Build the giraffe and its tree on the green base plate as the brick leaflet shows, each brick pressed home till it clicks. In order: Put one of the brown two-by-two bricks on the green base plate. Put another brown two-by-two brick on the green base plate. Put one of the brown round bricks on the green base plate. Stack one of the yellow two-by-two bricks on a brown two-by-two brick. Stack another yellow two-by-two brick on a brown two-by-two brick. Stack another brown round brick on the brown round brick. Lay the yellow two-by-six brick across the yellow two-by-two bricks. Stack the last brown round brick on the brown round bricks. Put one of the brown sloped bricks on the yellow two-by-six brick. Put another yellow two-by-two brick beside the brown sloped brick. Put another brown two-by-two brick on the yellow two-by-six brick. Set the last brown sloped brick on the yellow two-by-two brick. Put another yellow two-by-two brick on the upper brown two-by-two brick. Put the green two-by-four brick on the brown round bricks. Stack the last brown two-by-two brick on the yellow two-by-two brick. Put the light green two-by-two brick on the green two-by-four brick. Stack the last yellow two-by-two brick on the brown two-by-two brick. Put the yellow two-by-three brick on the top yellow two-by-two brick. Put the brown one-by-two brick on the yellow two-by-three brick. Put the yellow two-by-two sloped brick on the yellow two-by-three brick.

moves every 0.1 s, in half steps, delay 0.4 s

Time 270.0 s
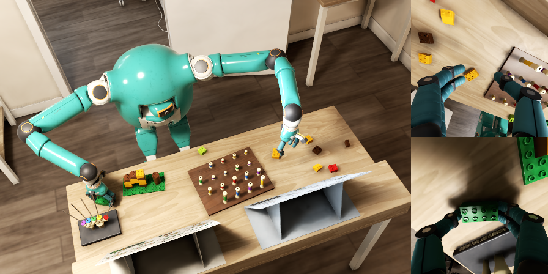C552 R364896474500600500598500480058t500462645i512537646m488538646e302815511 L566862514500600500428500430052t500535646i512466647m488466647e558802588

R503480501
R505458502500504500500i500477495m500477495
R515440505500516500500t500527493
R526430512500528500500
R536428517500536500500
R545434520500538500500
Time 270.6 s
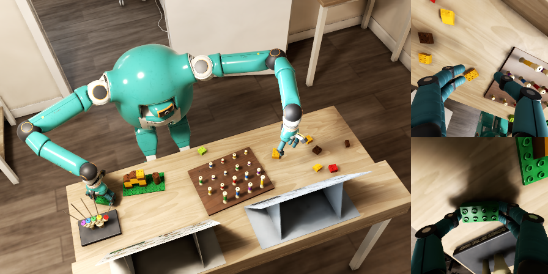C552 R364895475500600500598500480057t500463645i512537646m488538646e302815511 L566862514500600500428500430052t500535646i512466647m488466647e558802588

R555444523501538497500
R560450525501538497500
R565456528500538500500
R569464528500538500500
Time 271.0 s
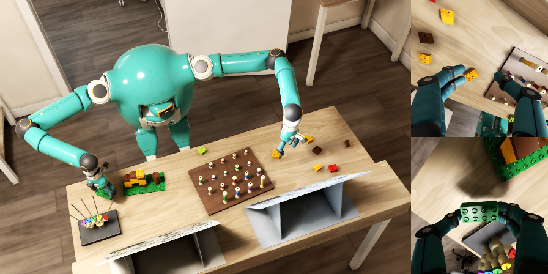C552 R369880477500600499593500462058t500463645i512537646m488538646e302810511 L566862514500600500428500430052t500535646i512466647m488466647e558802588

R572470530500540500500
R573476532500540500500e560506453
R575484533500538500500e569506454
R578490534499538498500e574510457
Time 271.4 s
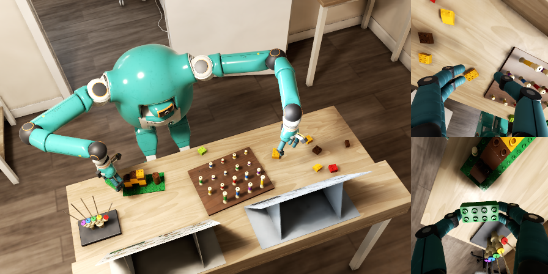C552 R381869482500600499578499438058t500463645i512537646m488538646e309811504 L566862514500600500428500430052t500535646i512466647m488466647e558802588

R577498532499538498500
R575510533502538499500
R572520530499540498500
R565534528499538498500
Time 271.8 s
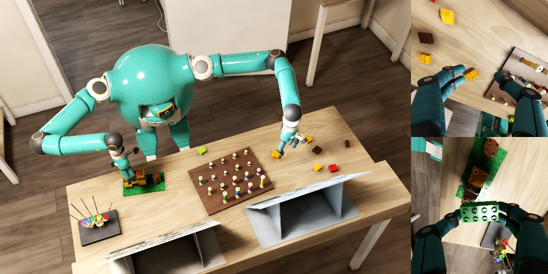C552 R395864488500600499560499420058t500463645i512537646m488538646e322813493 L566862514500600500428500430052t500535646i512466647m488466647e558803588

R550544522500532500500
R535548515500524500500
R520542508499514498500
R508532504
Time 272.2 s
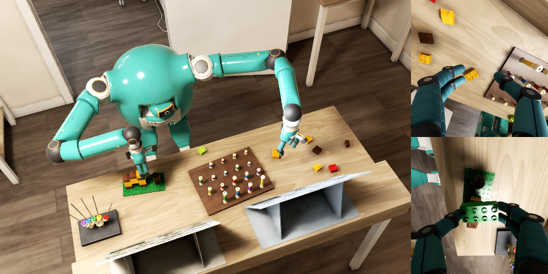C552 R411864495500600499536499407058t500463645i512537646m488538646e339817485 L566862514500600500428500430052t500535646i512466647m488466647e558802588

R501518502
hold
hold
hold
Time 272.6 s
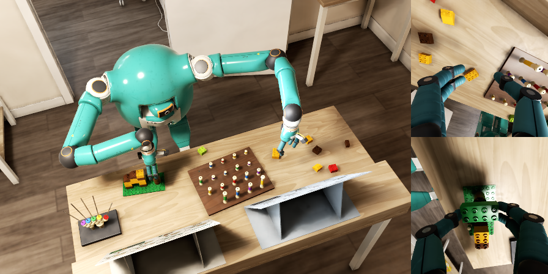C552 R421874499500600499515499401058t500463645i512537646m488538646e348823483 L566862514500600500428500430052t500535646i512466647m488466647e558802588

R499504498500502500500
R499510496
R499510498503502501500
R500510500
R500512500500500500500
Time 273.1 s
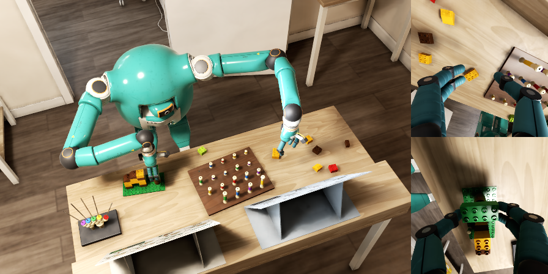C552 R422877499501600499514499401058t500463645i512537646m488538646e348825484 L566862514500600500428500430052t500535646i512466647m488466647e558802588

R500514500
R500518500
R500522500
R500518500
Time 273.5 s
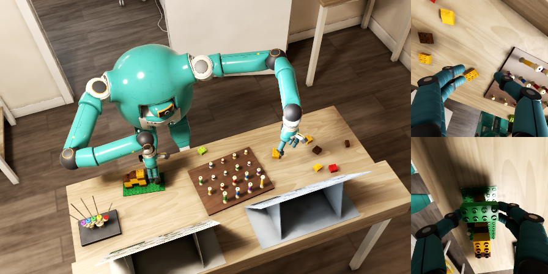C552 R422879499500600500513500401058t500463645i512537646m488538646e348826484 L566862514500600500428500430052t500535646i512466647m488466647e558802588

Ri500478496m500478496
hold
hold
R500508500t500514498i500489499m500489499
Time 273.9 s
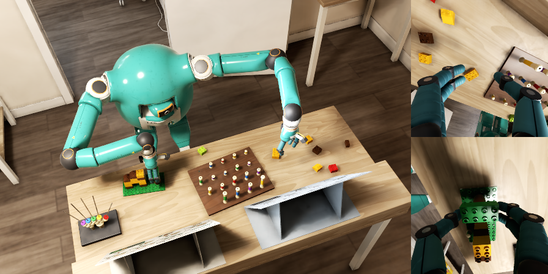C552 R422880499501600499513499401057t500463645i512537646m488537646e348827484 L566862514500600500428500431052t500535646i512466647m488466647e558802588

R500500500t500501500i500499500m500499500
R500500500t500498500i500501500m500501500
Rt500498500i500502500m500502500
Rt500497500i500503500m500503500
Rt500492500i500508500m500508500
Rt500492500i500508500
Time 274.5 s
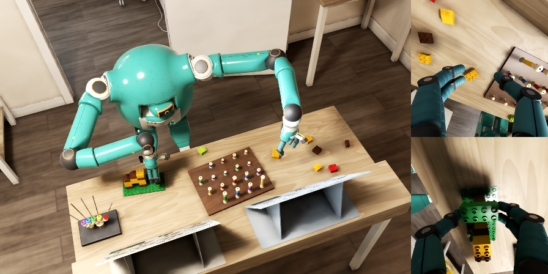C552 R422880499500600500513500401060t500461645i512538646m488538646e348827484 L566862514500600500428500430052t500535646i512466647m488466647e558803588

Ri500505500m500505500
Rt500498500
R500498500 L503502501
R495484498 L516508509
R487468494t500505500i500496500m500496500 L534514518
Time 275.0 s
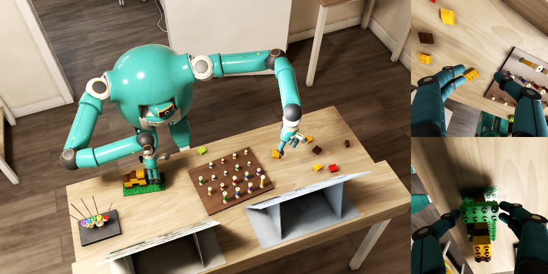C552 R422880499500600499513499401074t500454645i512545646m488545647e348827484 L566862514500600500428500430052t500535646i512466647m488466647e558802588

R469454485t500513500i500488500m500488500 L558524531
R450448478t500509500i500494500m500493500 L573532540
R431452467t500502500i500498500m500498500e424456520 L584538546
R419460463t500501500i500499500m500499500e415456530 L589540549501502497500
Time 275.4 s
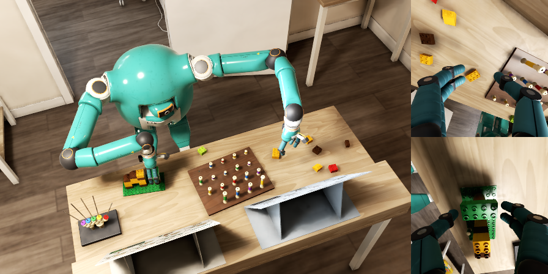C552 R421879499500600499513499401077t500452645i512546646m488546646e348826484 L568863515500600500428500431052t500535646i512466647m488466647e558802589

R414466461t500513498i500489499m500489499 L591544548
R411472459t500503500i500497500m500497500 L589548547
R411478457t500506500i500495500m500495500 L579546542
R411482457t500496501i500501500m500501500 L563542535
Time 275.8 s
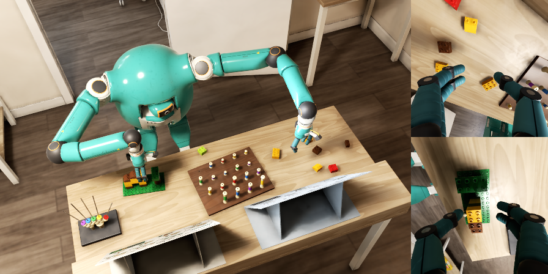C552 R409868493500600499513499401062t500461645i512539646m488539647e337818486 L585870523499600500428499431052t500535646i512466647m488466647e558802592

R409486458 L544536523
R409488458 L526528512
R409492458t500499500 L510516505
R411496459 L503506501
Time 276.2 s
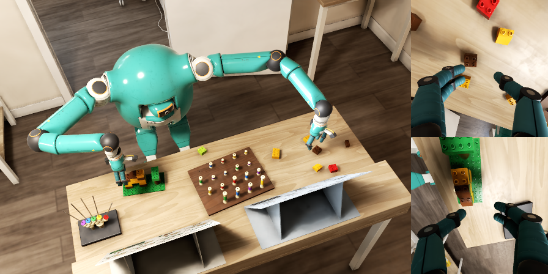C552 R390862484501600499513499401049t500467645i512534646m488534646e318811496 L603880533499600500428500431052t500535646i512466647m488466647e559807591

R421502462
R434506468
R454510478
R474512488
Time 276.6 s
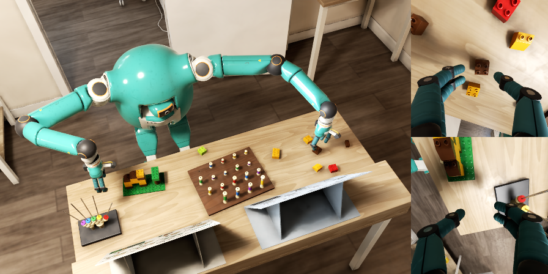C552 R370860475500600500513499401052t500465645i512534646m488534646e305805509 L608885535500600500428500431052t500535646i512466647m488466647e559811589

R490510495
R496504499
hold
hold
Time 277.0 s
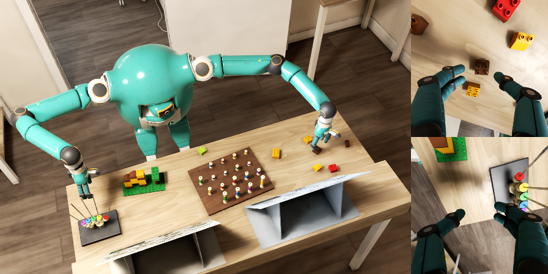C552 R358861469500600500513499401052t500465645i512534646m488534646e299801517 L608885535500600500428500431052t500535646i512466647m488466647e559811589

L495518498500502500500i500501500m500501500
L490536495500504500500t500494499i500505499m500504499
L492544496t500497500i500504500m500504500
L497538499t500493499i500505499m500505499
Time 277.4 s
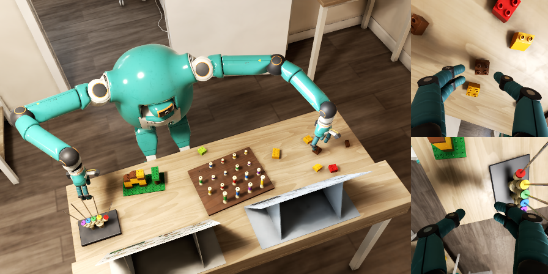C552 R357862469500600499513499401052t500465645i512534646m488534646e299801517 L608885535500600500428500431052t500535646i512466647m488466647e559811589

L499528498t500484496i500512497m500513497
L500516500t500496500i500504500m500505500
Lt500494499i500505500m500505500
Lt500494499i500506500m500505500
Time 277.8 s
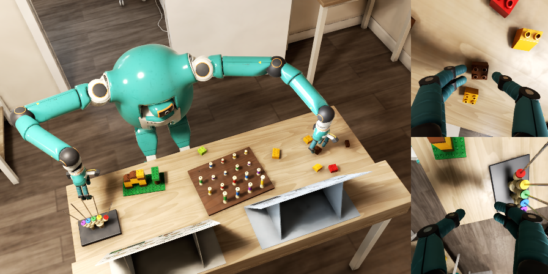C552 R357862469500600499513499401052t500465645i512534646m488534646e299801517 L607892534500600500426500432045t500531645i512470646m488469646e559813589

Lt500490498i500508499m500508499
Lt500482493i500515495m500515495
Lt500473488i500522492m500522492
Lt500473487i500523492
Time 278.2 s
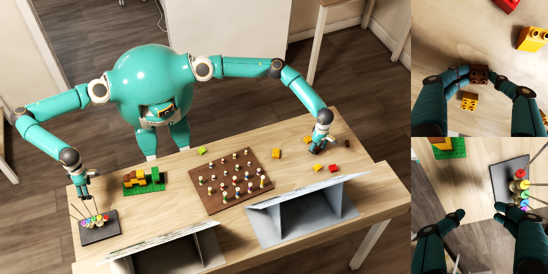C552 R357862469500600499513499401052t500465645i512534646m488534646e299801517 L607895534500600500426500432030t500523644i512476646m488476646e559815588

Lt500472486i500524491m500524491
hold
hold
L490488497
L476472493
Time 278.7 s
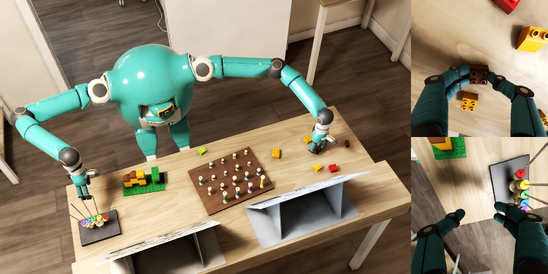C552 R357862469500600499513499401052t500465645i512534646m488534646e299801517 L607895534500600500426500432025t500520644i512478646m488478646e559815588

L454460491500496500500
L434456487500490500500
L420456484500488500500
L410458481499486503500
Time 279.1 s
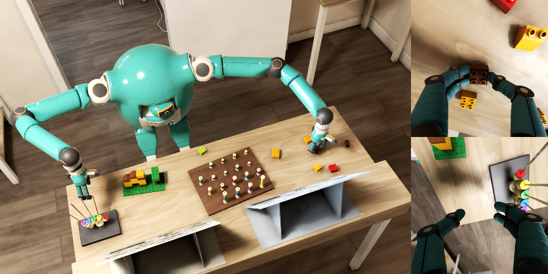C552 R357862469500600499513499401052t500465645i512534646m488534646e299801517 L605893534500600500426500432025t500520644i512478646m488478646e559815589

L406460480499484503500
L405462478501484502500
L405464478501486502500
L403466479499486503500
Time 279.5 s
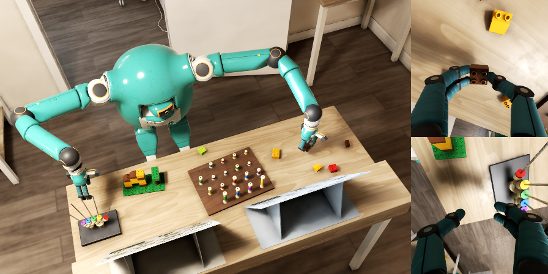C552 R357862469500600499513499401052t500465645i512534646m488534646e299801517 L590884531501600500431501427025t500520644i512478646m488478646e559805595

L403468479499486503500
L403468479501486502500
L403470479501484502500
L402470480501484502500e502506476
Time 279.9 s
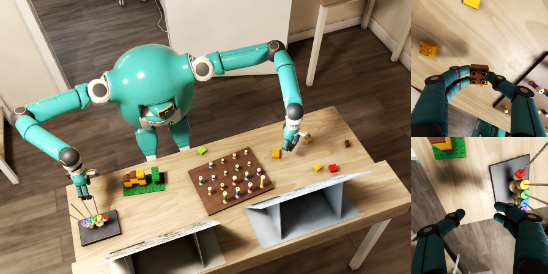C552 R357862469500600499513499401052t500465645i512534646m488534646e299801517 L572877528501600500439500421025t500520644i512478646m488478646e558799598

L402472480501486502500e503506471
L401474478501486502500e504514463
L402476480501484502500e502522453
Re502496499 L399476478501484502500
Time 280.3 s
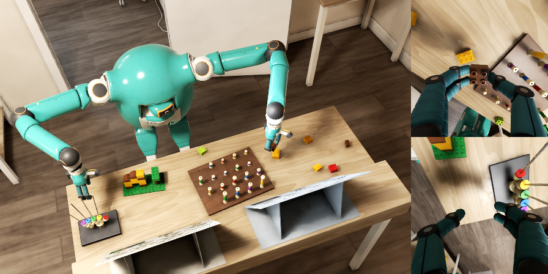C552 R357862469500600499513499401052t500465645i512534646m488534646e299801517 L549869523500600500449500414025t500520644i512478646m488478646e557798597

L399478478501486502500
L401480478500486500500
R500504500 L400488480501484502500
L400488480501484502500
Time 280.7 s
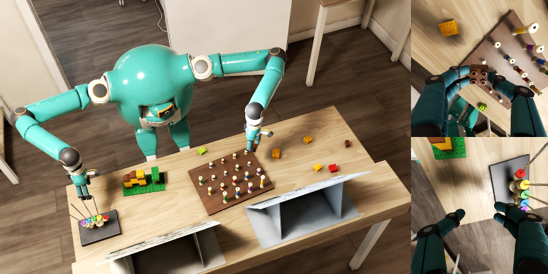C552 R357862469500600499513499401052t500465645i512534646m488534646e299801517 L528864519500600500459500409025t500520644i512478646m488478646e558801589

L411496483500488500500
L426504484500490500500
L450512490501492502500
L471518495501494502500
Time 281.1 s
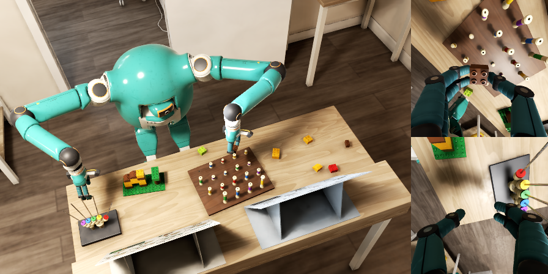C552 R357862469500600499513499401052t500465645i512534646m488534646e299801517 L506860515500600500469500405025t500520644i512478646m488478646e556807573

L489514498
hold
L500500500
hold
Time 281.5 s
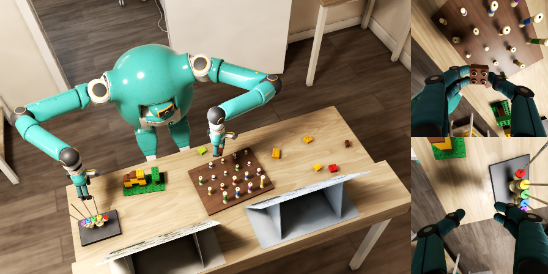C552 R357862469500600499513499401052t500465645i512534646m488534646e299801517 L493860512500600500475500403025t500520644i512478646m488478646e551811558

B499499500
B490497498
B476494495
B464491492
B460490491
B466491492
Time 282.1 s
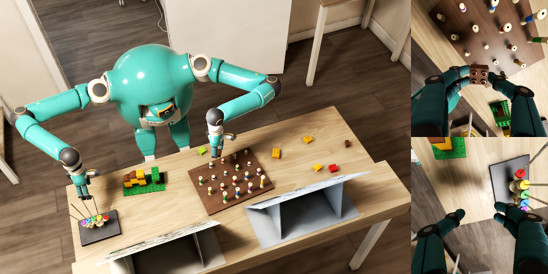C552 R357862469500600499513499401052t500465645i512534646m488534646e299800517 L491862512500600500477500403025t500520644i512478646m488478646e550813557

B481495496
hold
hold
hold
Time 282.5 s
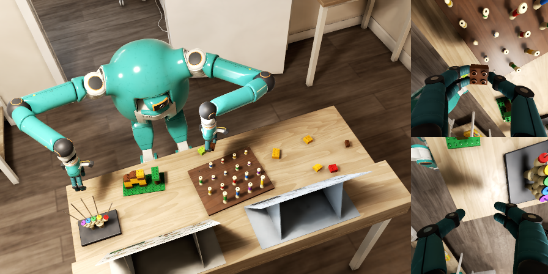C552 R347862483500600499510499401052t500465645i512534646m488534646e290800531 L483862523500600500475500403025t500520644i512478646m488478646e543813566

hold
hold
hold
hold
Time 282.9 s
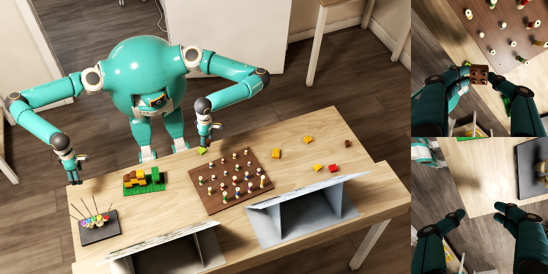C552 R344862487500600499510499400052t500465645i512534646m488534646e287800537 L480862526500600500474500403025t500520644i512478646m488478646e540812570

L483498493500498500500
L460496484500494500500
L438494473500490500500
L420494465500486500500
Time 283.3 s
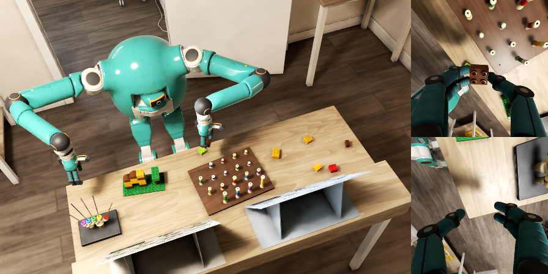C552 R344862487500600499510499400052t500465645i512534646m488534646e287800537 L480862526500600500474500403025t500520644i512478646m488478646e540812570

L407494459502486499500
L400494457500484500500
L397492456500484500500
L398494458500484500500
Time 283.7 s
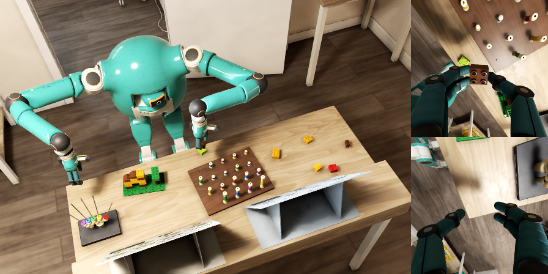C552 R344862487500600499510499400052t500465645i512534646m488534646e287801537 L474862524500600500477500403025t500520644i512478646m488478646e535814562

L400496457500484500500
L400500457500484500500
L397502456500484500500
L400504457498484501500
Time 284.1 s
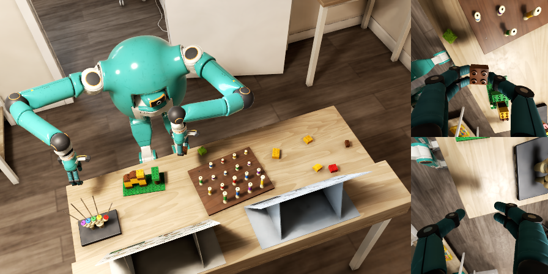C552 R344862487500600499510499400052t500465645i512534646m488534646e287801537 L451860514500600501490501401025t500520644i512478646m488478646e518816544

L407506459498486501500
L415510464498486501500
L430514470498490501500
L447518476498494501500
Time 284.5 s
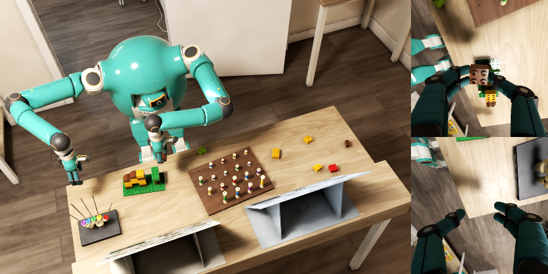C552 R344862487500600499510499400052t500465645i512534646m488534646e287801537 L429860505501600502502502400025t500520644i512478646m488478646e497815532

L467520484
L482518491498498501500
L492512496
hold
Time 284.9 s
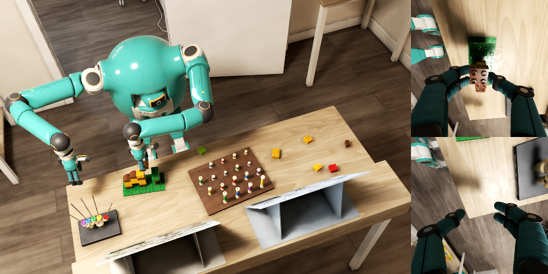C552 R344862487500600499510499400052t500465645i512534646m488534646e287801537 L411862498501600502511502401025t500520644i512478646m488478646e478814527

Lt500473487i500525490
hold
hold
L499504503
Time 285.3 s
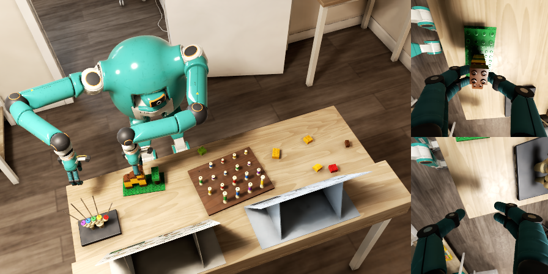C552 R344862487500600499510499400052t500465645i512534646m488534646e287801537 L406865495501600502513501401025t500520644i512478646m488478646e472816527

L498510505
L497514503
L500516500
L500516500
L500516500
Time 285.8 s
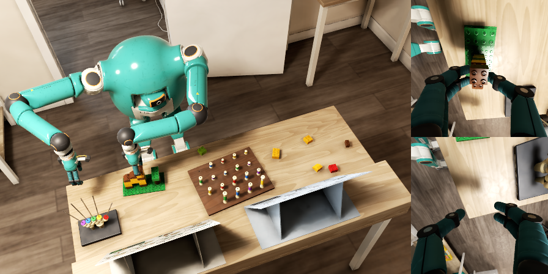C552 R344862487500600499510499400052t500465645i512534646m488534646e287800537 L406866496500600501513501401025t500520644i512478646m488478646e472816527

L500518500
L500522500
hold
hold
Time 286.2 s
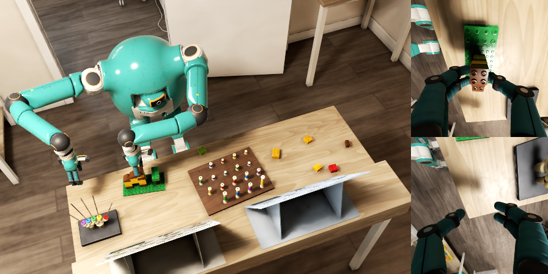C552 R344862487500600499510499400052t500465645i512534646m488534646e287800537 L405869496500600501513501401025t500520644i512478646m488478645e472818527

L500508500502500499500t500486495i500513496m500512497
L500502500t500499500i500500501m500500501
L500500500t500501500i500499500m500499500
Lt500502500i500498500m500497500
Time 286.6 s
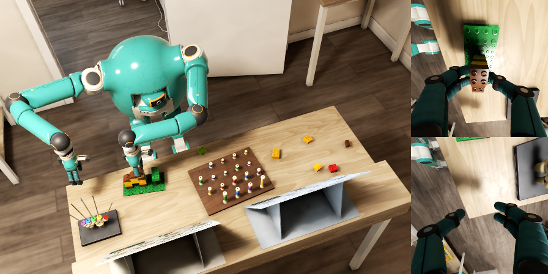C552 R344862487500600499510499400052t500465645i512534646m488534646e287800537 L405870496500600501513501401025t500520644i512478645m488478645e472818527

Lt500503500i500497500m500497500
Lt500506500i500494500m500494500
Lt500507501
hold
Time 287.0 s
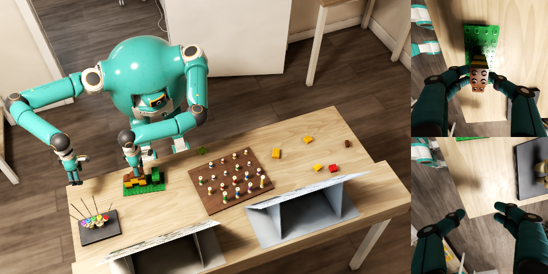C552 R344862487500600499510499400052t500465645i512534646m488534646e287801537 L405869496500600502513502401029t500523644i512476646m488476646e472818527

L500496500
L503484501t500502501m500499501
L511468507500498500500t500505501i500496501m500496501
L530460519500494500500
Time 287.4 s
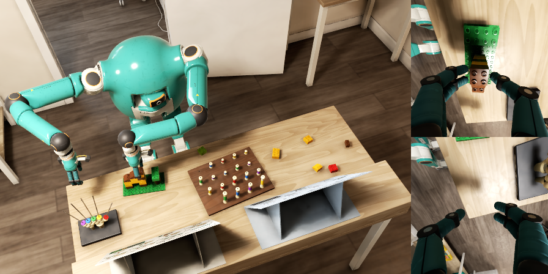C552 R344862487500600499510499400052t500465645i512534646m488534646e287800537 L405870496500600502513502401040t500529645i512471646m488471646e472818527

L553462534500488500500
L569476546501482502500i500498500m500498500
L580492552501480502500
L583508555502480499500
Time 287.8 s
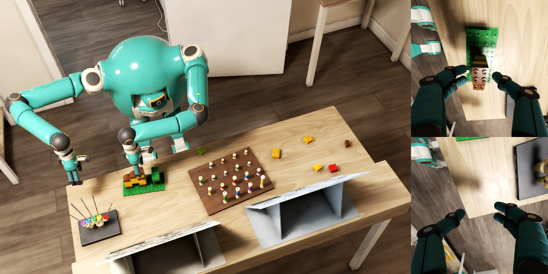C552 R344862487500600499510499400052t500465645i512534646m488534646e287800537 L406866497500600502514502401045t500532646i512470646m488469647e473816527

L584516557502480499500
L583522555502480499500
L583526555502480499500
L581528554502480499500
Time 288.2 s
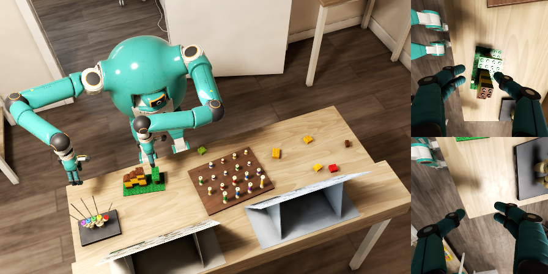C552 R344862487500600499510499400052t500465645i512534646m488534646e287800537 L422861507499600501527501404051t500535646i512466647m488466647e490815530

L580532552500480500500
L578536553500480500500
L578538553502480499500e573506569
L578540551502480499500
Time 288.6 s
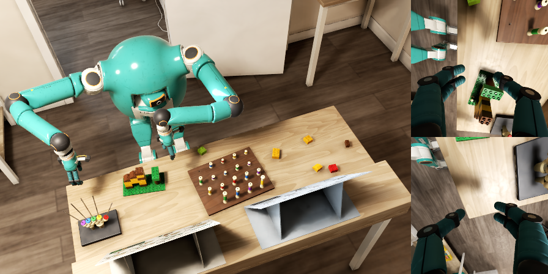C552 R344862487500600499510499400052t500465645i512534646m488534646e287800537 L441866519499600501541501409051t500535646i512466647m488466647e509819538

L575540550500480500500
L564540543500482500500
L553536534499486498500
L536530523501492497500
